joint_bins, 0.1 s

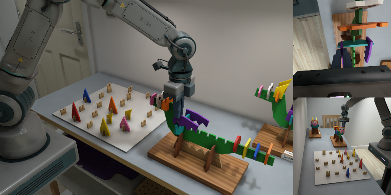R joints 54 26 3 101 -2 53 -136, 376 -394 211, 0 0 -100, 100 -6 0, 5. Torso joints 519. Base. Camera -261 -702 653, 73 49 -48, 55 -83 -2

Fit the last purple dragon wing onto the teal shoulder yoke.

135 125 131 134 136 119 119 0 128 128 128 128
